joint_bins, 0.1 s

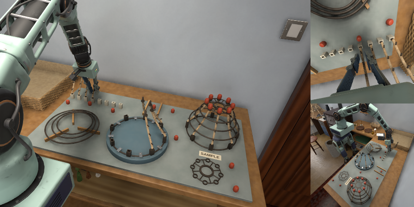R joints -10 65 9 72 -27 28 35, 702 161 77, 31 0 -95, 0 100 0, 23. Torso joints 424. Base. Camera -164 -320 686, 81 15 -57, 23 -97 8

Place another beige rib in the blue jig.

128 128 128 128 128 128 128 0 128 128 128 128
